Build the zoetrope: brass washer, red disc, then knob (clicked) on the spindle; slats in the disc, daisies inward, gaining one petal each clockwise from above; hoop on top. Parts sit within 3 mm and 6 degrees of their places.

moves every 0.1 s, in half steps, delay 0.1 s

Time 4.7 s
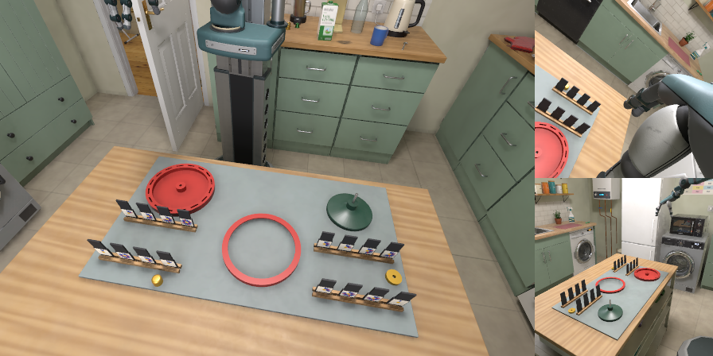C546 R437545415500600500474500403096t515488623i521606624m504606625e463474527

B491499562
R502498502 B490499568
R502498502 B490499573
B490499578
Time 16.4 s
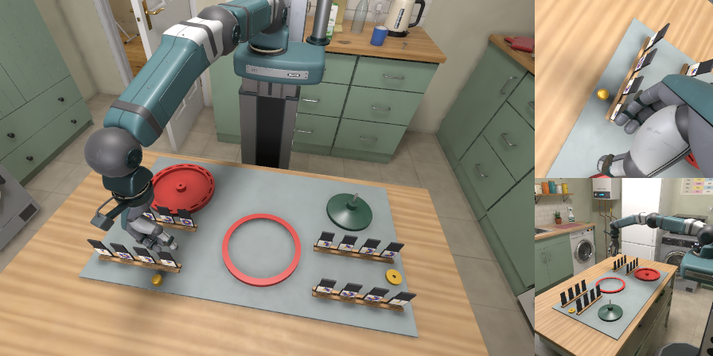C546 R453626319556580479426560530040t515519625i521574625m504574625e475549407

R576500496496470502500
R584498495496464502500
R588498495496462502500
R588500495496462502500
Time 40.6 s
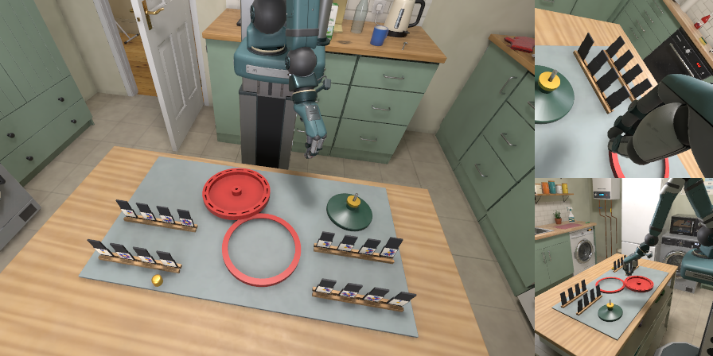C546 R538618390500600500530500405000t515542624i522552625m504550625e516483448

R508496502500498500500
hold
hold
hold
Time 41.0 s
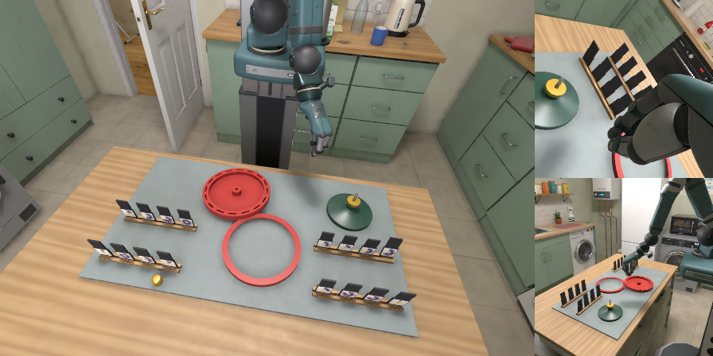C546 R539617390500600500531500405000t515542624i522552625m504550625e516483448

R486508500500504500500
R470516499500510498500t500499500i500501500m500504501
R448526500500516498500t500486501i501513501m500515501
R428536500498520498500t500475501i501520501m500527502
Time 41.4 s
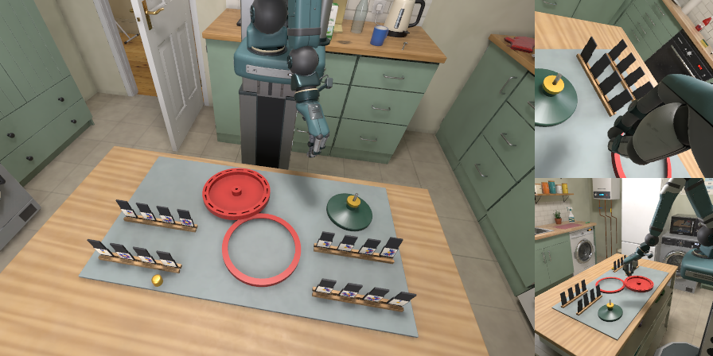C546 R537618390500600500528500404000t515542624i522552625m504551625e516484447

R414542499498524500500t501475501i499521500m500520500
R406544499498526500500i499516499m500515499
R404546499498528500500t500493499m500506499
R402548501498530500500
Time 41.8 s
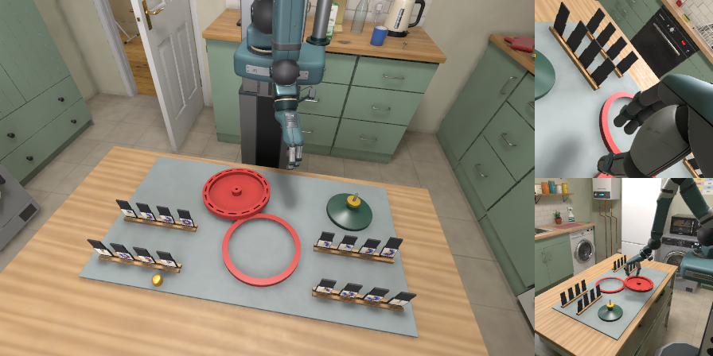C546 R521627390501600499511498401042t515518625i521574626m504575626e510489438

R402548499498530500500
R402548499496530500500
R404550501496528500500
R406554501498526500500
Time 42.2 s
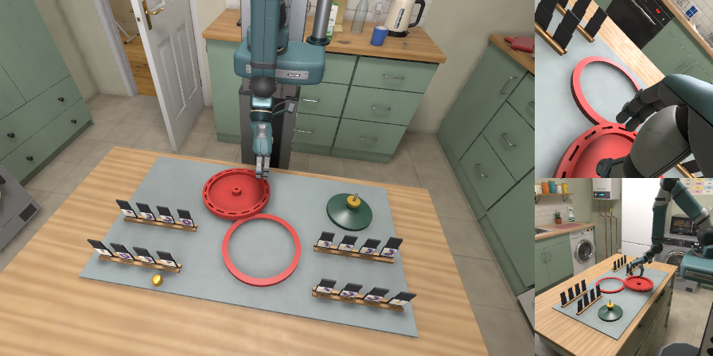C546 R499638390502600496487497401048t515516624i521578625m504578625e497500425

R416554501498524500500
R432550500498518500500
R458542501498510502500
R480532501
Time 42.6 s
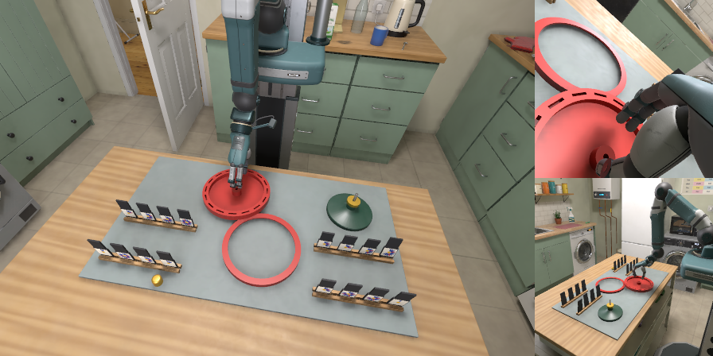C546 R484649390501600495472495404048t515516624i521578625m504578625e487511418

R492518502500502500500
R496506500
R498502500500500500500
hold
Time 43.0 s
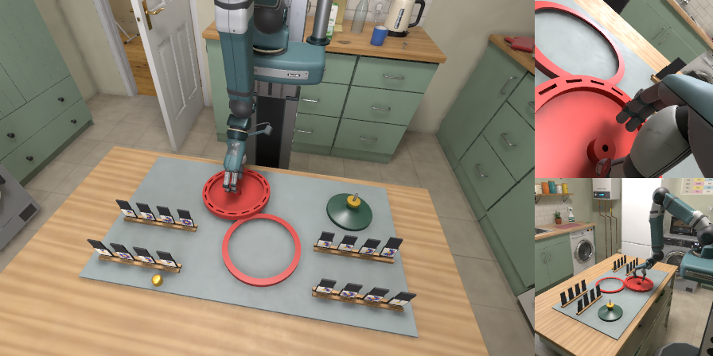C546 R483652390501600495471495404048t515516624i521578625m504578625e486513416

hold
R500508500
R500518500500498502500
R500528500
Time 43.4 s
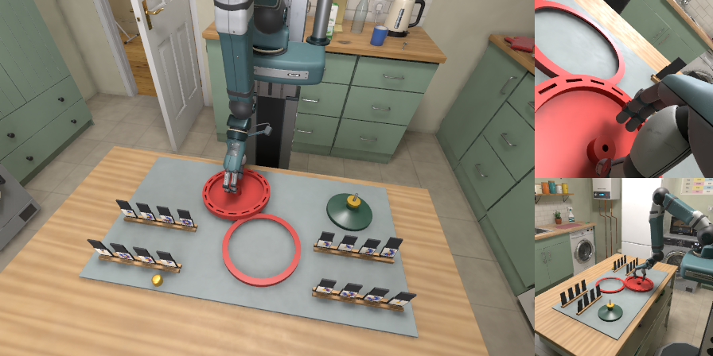C546 R483653390501600495471495404048t515516624i521578625m504578625e485514416

R500532500
R500528500
R500522500
R500512500
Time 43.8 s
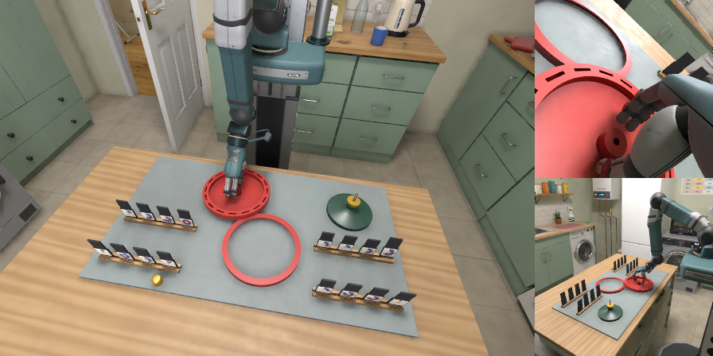C546 R483659390500600495472495404048t515516624i521578625m504578625e485520413

hold
hold
Rt500506500i500495500m500495500
hold
Rm500495500
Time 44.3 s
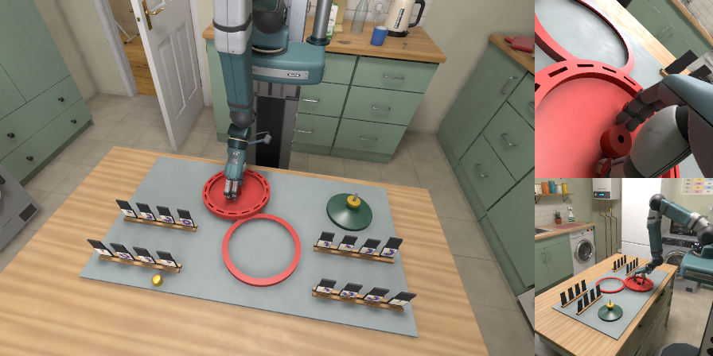C546 R483661390500600495472495404046t515516624i521577625m504578625e484522412

Rt500504500i500496500m500495500
Rt500503500i500496500m500495500
Rt500503500i500496500m500495500
Rt500503500i500496500m500495500
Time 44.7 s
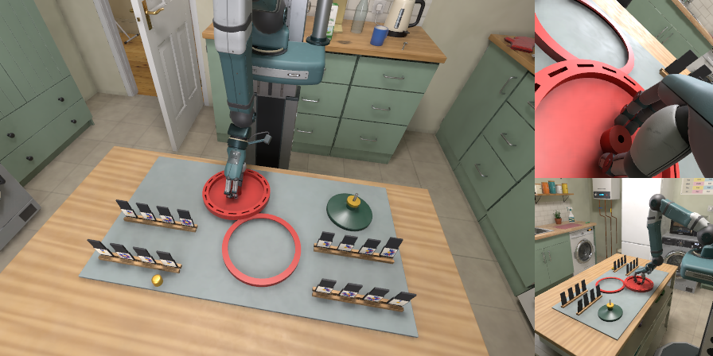C546 R483661390500600495472495404034t515522624i521571625m504571625e484522412

Rt500503500i500496500m500495500
Rt500503500i500496500m500495500
Rt501500500i499500500m500499500
Rt501508499i500496499m500498499
Rt501516496i500491497m500495497
Rt501521494i500487496m500493497
Rt501519494
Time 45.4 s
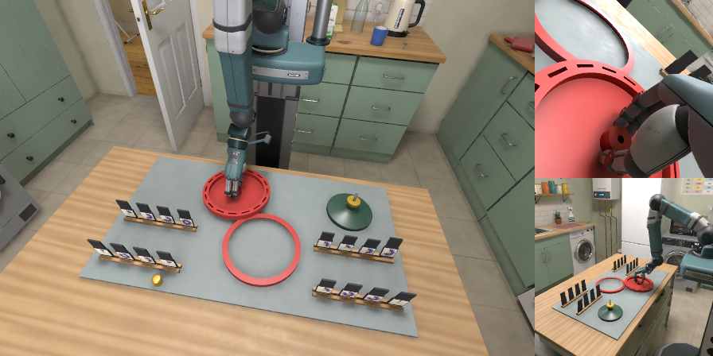C546 R483661390500600495472495404025t516527624i522567625m504566625e484522412

Rt501520494i499487496m500492497
Rt501519494
hold
R500496500
R500482500
R504466498500498500500
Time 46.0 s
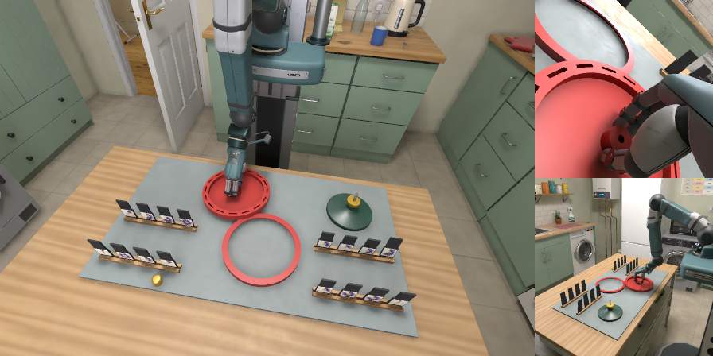C546 R483660390500600495472495404024t516527624i521566625m503566625e484522412

R522450495500494500500
R544442495500486500500
R570444488502478500500
R592450485502472500500
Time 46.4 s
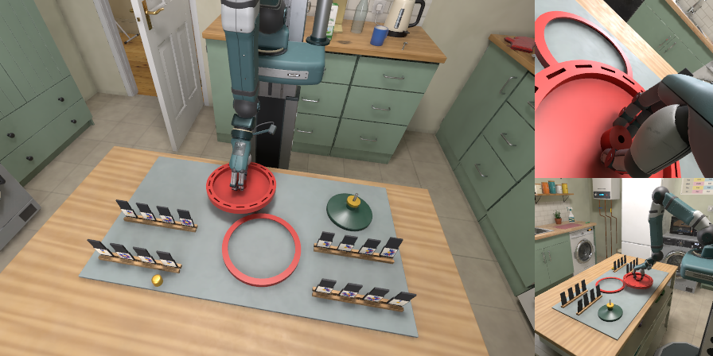C546 R489650389500600495479495402024t515527624i521566625m503566625e489512416

R604458483502468500500
R609466483502468502500
R611470482502468500500
R613474482502468500500
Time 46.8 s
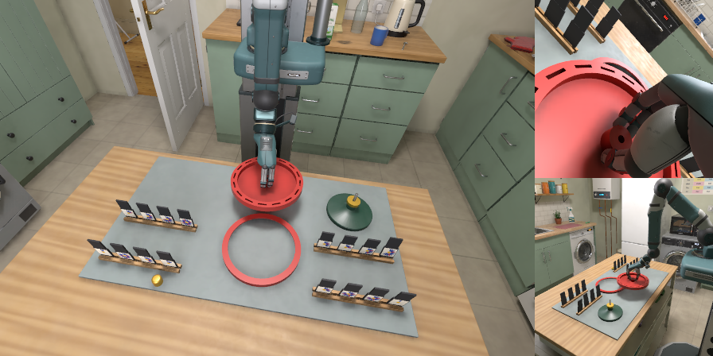C546 R510642385500600497501497400024t515527624i521566625m503566625e503503421

R615474482502468500500
R615474482500468500500
R615476482500470500500
R613476482500472500500
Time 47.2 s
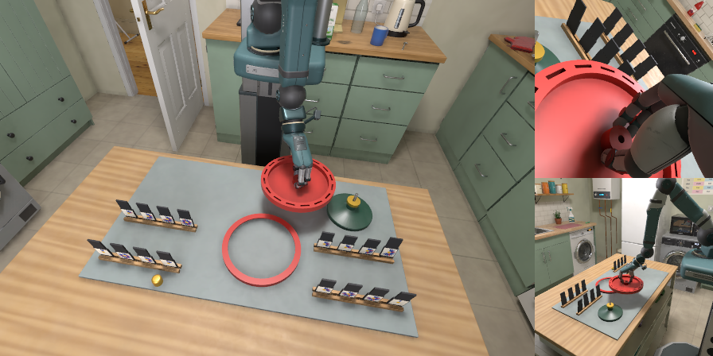C546 R535637381499600498526498404024t515527624i521566625m503566625e519499428

R615476482502472502500
R616478484502474502500
R616482484500476500500
R612486484500478500500
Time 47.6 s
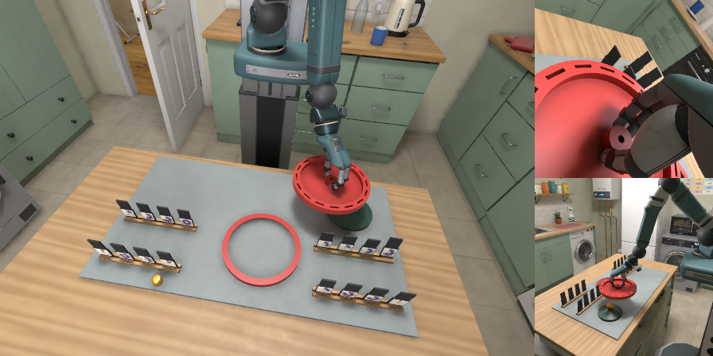C546 R555633377498600499542500409024t515527624i521566625m503566625e527498431

R594498487500482500500
R572508492500486500500
R540520497t500519494
R516524499
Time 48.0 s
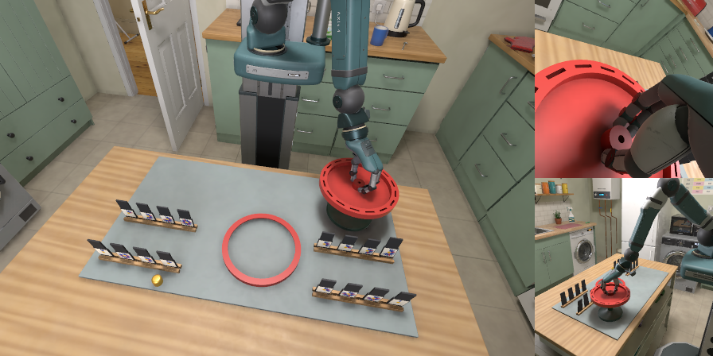C546 R573634374497600499553500415024t515527624i521566625m503566625e536502431

R504518502
hold
hold
hold
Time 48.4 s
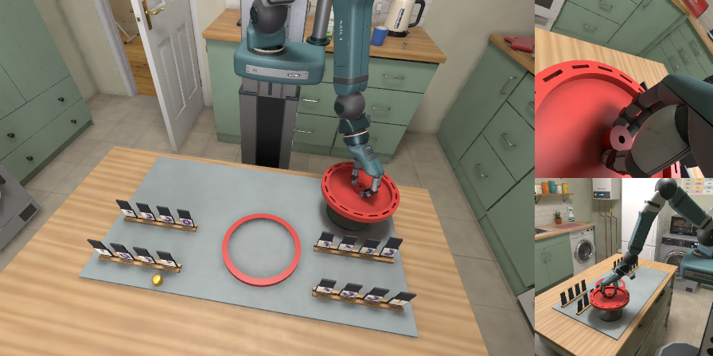C546 R574637375498600499553500415024t514527624i521566625m503566625e537504430

R498504502
R498508502
R500510502
R500508500
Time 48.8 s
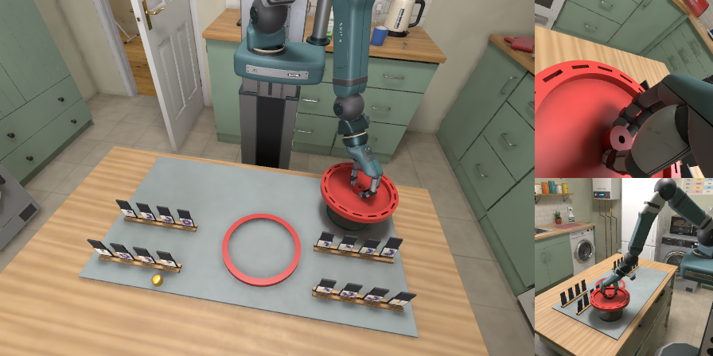C546 R573638375498600499553500415024t514527624i521566625m503566625e538505429

R500506500
R500506500t503519495m501492498
R500506500
R500504500
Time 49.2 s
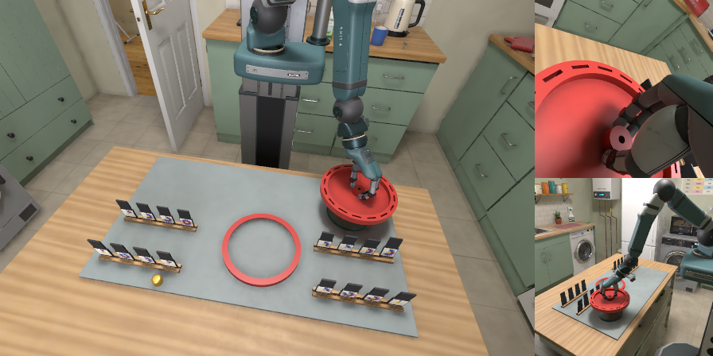C546 R574640375498600499553500415024t514527624i521566625m503566625e538506428

R498502500
hold
hold
hold
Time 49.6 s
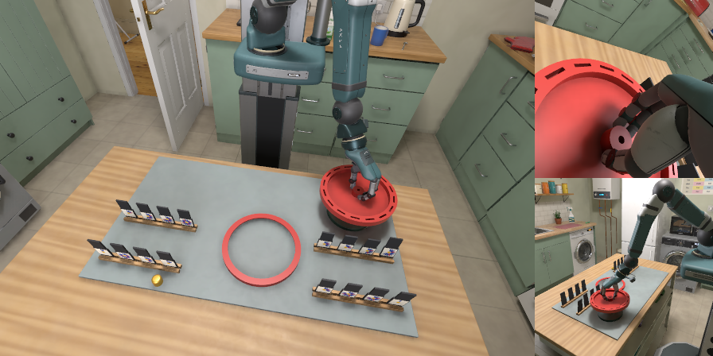C546 R573641375498600499553500415024t514527624i521566625m504566626e539507428

R500512502
R500528502
R500532500
R500526500t502515496i499491498m501493498
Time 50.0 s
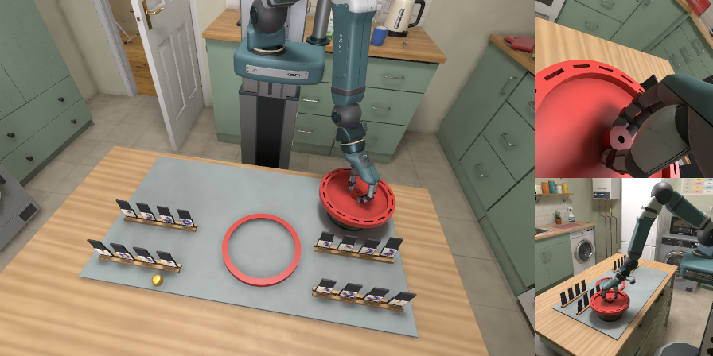C546 R574645375498600499553500415024t514527624i521566625m504566626e539509426

R498514502t501505499i500497499m500498499
Rt500499500i500501500m500501500
Rt500497500i500503500m500503500
Rt500495500i500505500m500505500
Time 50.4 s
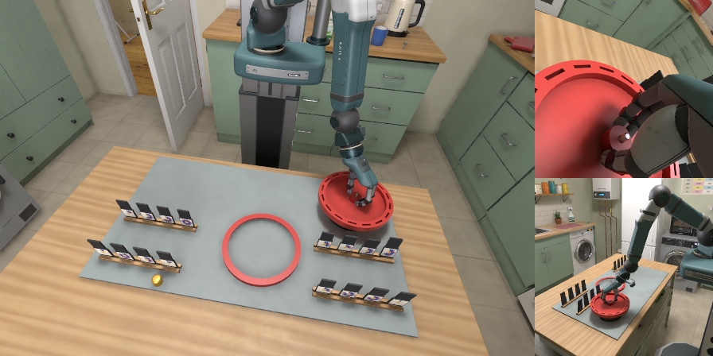C546 R573647375498600499553500415028t515525624i522568625m504568626e540512424

Rt500491500i500510500m500511499
R500500500t500493500i500508500m500508499
Ri500504500
hold
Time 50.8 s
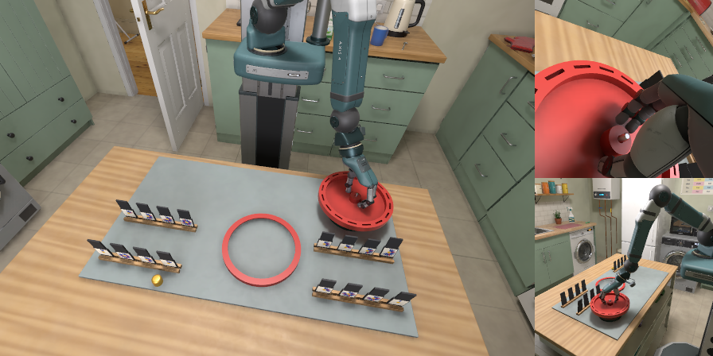C546 R573647375498600499553500415044t515518624i522577625m504577625e540512425

Rm500499500
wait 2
R500482500
R498466498500502500500
R486460494500504500500
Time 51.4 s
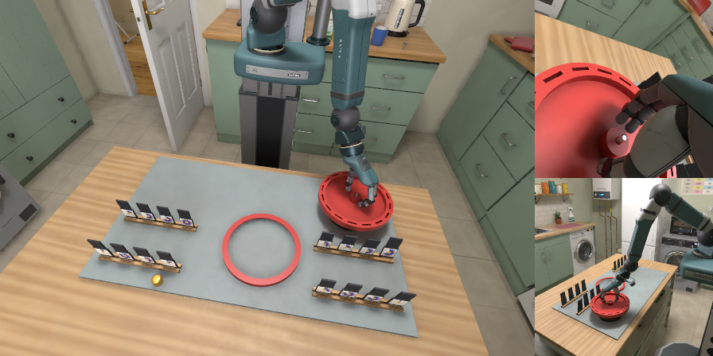C546 R573644375498600499553500415045t515517624i521577625m504576625e539509426

R468464487502510500500
R439470472502518498500
R415476463504526498500t501505500i500495500m500495500
R401482455504528498500
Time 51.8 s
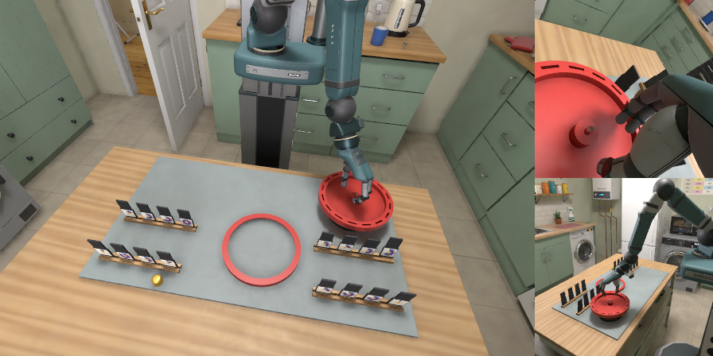C546 R565638371499600500545500410044t515517624i521577625m504576625e535505427

R394488453504530498500
R392490451502530498500t500501500i500499500m501500500
R392490451502530498500t500505500i500497500m500499500
R390492453502530498500t500502500i500498500m500498500
